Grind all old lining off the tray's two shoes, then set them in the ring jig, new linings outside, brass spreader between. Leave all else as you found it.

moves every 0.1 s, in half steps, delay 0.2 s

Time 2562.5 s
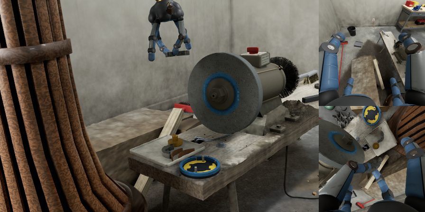C515 R506531561507600503414504552008t500486677i616500677m500514678r384500677e534454461 L409443677575550543565434463195t500610679i610500679m500390679r390500679e304476587

R500502502
hold
hold
hold
hold
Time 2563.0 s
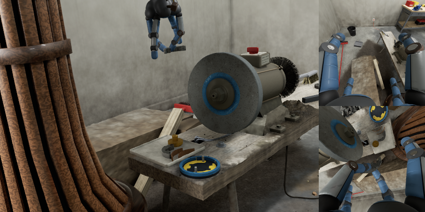C515 R505529560506600508409502542008t500486677i616500677m500514678r384500677e535453459 L409443677575550543565434463195t500610679i610500679m500390679r390500679e303476587

hold
hold
hold
hold
hold
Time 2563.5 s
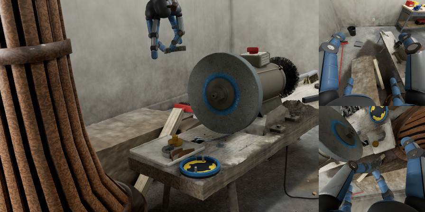C515 R505529560506600507410502543008t500486677i616500677m500514678r384500677e535453459 L409443677575550543565434463195t500610679i610500679m500390679r390500679e303476587

hold
hold
hold
hold
hold
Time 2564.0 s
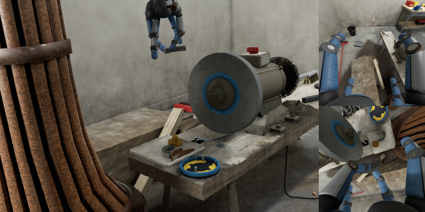C515 R505529560506600507410502543008t500486677i616500677m500514678r384500677e535453459 L409443677575550543565434463195t500610679i610500679m500390679r390500679e303476587

hold
hold
R533494529493528505500
R569486554486558511500t501515490m497476484
R587484566481566513500
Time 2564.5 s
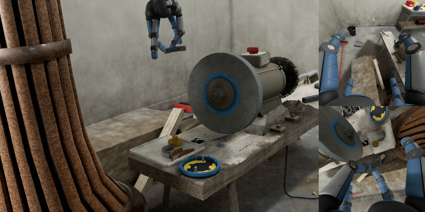C515 R506529560506600507411502545008t500486677i616500677m500514678r384500677e533455461 L409443677575550543565434463195t500610679i610500679m500390679r390500679e303476587

R594488561480560510500e492542576
R601494548484534511500e543490561
R607502537488508510500e567458543
R612506530492492509500e563454534
R611508527494484509500
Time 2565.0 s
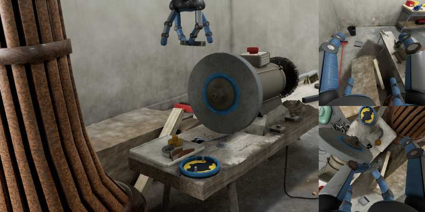C515 R531526574493599490439504580008t500486677i616500677m500514678r384500677e537461481 L409443677575550543565434463195t500610679i610500679m500390679r390500679e303476587

R611508525496482509500
R610510523496484509500
R598516521497486507500e531474541
R576524519497488506500e515490538
R540532512500492502500e502502523
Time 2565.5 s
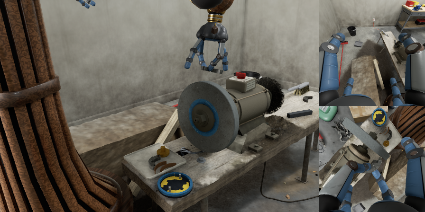C522 R552570527482597484438501579008t500486677i616500677m500514678r384500677e532493443 L413485641580550534560434455195t500610679i610500679m500390679r390500679e298517564

R516534507
R503524516
R506510526500500498500
R514502529
R520500527
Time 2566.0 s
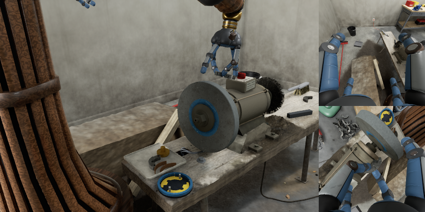C522 R561577530480596483435499576008t500486677i616500677m500514678r385500677e533493450 L413484641580550534560434455195t500610679i610500679m500390679r390500679e298517564

R527502522
R531502516
R530498508
R524490502
R514474497t501515491
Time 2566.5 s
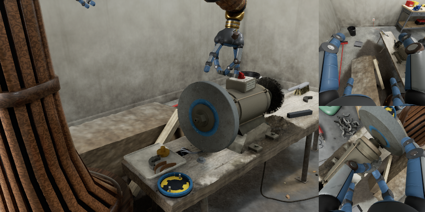C522 R567577535480596483434499575008t500486677i616500677m500514678r390502680e536490456 L414485641580550534560434455195t500610679i610500679m500390679r390500679e298517564

R509462493
R518472471
R529492452
R521504463
R507504488
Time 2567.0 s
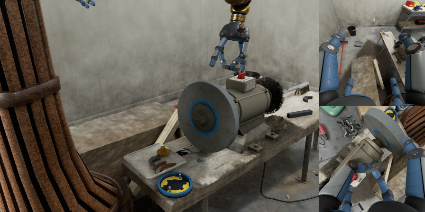C522 R572571530480597483435500576008t500486677i616500677m500514678r385500677e538487451 L413485641580550534560434455195t500610679i610500679m500390679r390500679e298517564

hold
hold
hold
hold
hold
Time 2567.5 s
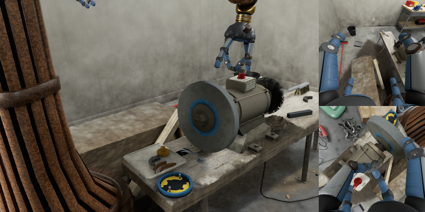C522 R574571527480597483435500576008t500486677i616500677m500514677r385500677e538487450 L413485641580550534560434455195t500610679i610500679m500390679r390500679e298517564

hold
hold
hold
hold
Rt501515491m497476483
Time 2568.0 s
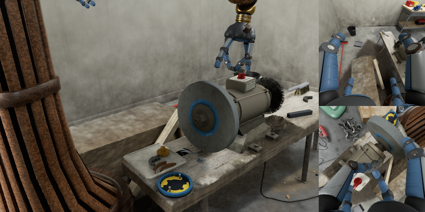C522 R574571526480597483435500576008t500486677i616500677m500514677r385500677e538487450 L413485641580550534560434455195t500610679i610500679m500390679r390500679e298517564

R500506504
R500520504
R498532504
R497528510
R497516520
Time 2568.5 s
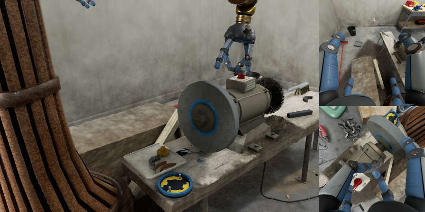C522 R574574527480597483435500576008t500485677i616500677m500513677r385500677e537488451 L413485641580550534560434455195t500610679i610500679m500390679r390500679e298517564

R494506526
R490502527
R484500527
R478500527
R472502522
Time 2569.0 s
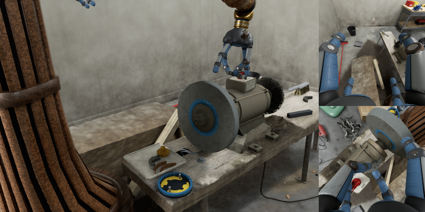C522 R573577531480597483436500577008t500485677i616500677m500513677r387493678e538489455 L414484641580550534560434455195t500610679i610500679m500390679r390500679e298517564

R469500520
R469496514
R479486507
R492466501
R504456502
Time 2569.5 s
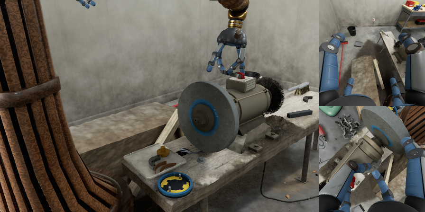C522 R567576535480597483436500577008t500485677i616500677m500513677r383498676e537490455 L413485641580550534560434455195t500610679i610500679m500390679r390500679e298517564

R504472502
hold
R500500502
Re494506498
hold
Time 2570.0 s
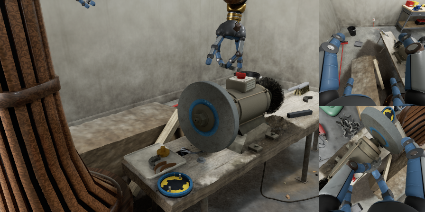C522 R567570535480597483435500576008t500485677i616500677m500513677r384500677e538488454 L413485641580550534560434455195t500610679i610500679m500390679r390500679e298517564

hold
hold
hold
R448498492500506494500
R397496481503514490500
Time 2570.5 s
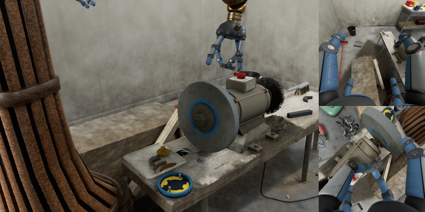C522 R567569535480597483435500576008t500485677i616500677m500513677r384500677e537488454 L413485641580550534560434455195t500610679i610500679m500390679r390500679e298517564

R373496477503516488500t501516490m498477485
R375494477503516488500
R377496479503514488500
R379496480503516490500e458516435
R377502481503518490500e464508439
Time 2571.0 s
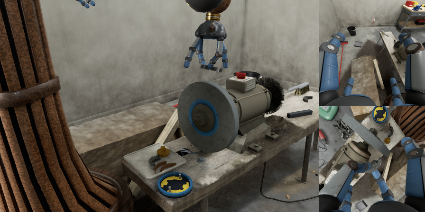C522 R540568529489599488445503583008t500485677i616500677m500513677r384500677e522500437 L413484641580550534560434455195t500610679i610500679m500390679r390500679e298517564

R381514484503522490500e451522451
R398538499503530488500e438540472
R417564514503540488500e433548489
R430580523503544488500e432548501
R440578524503542488500e438542504
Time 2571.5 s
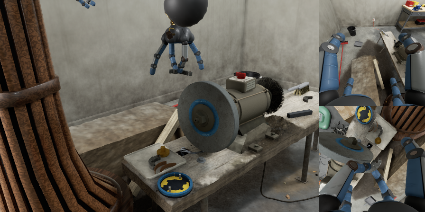C522 R511573526499600494466505594008t500485677i616500677m500513677r384500677e508509429 L413484641580550534560434455195t500610679i610500679m500390679r390500679e298517565

R463548515503526492500
hold
hold
hold
hold
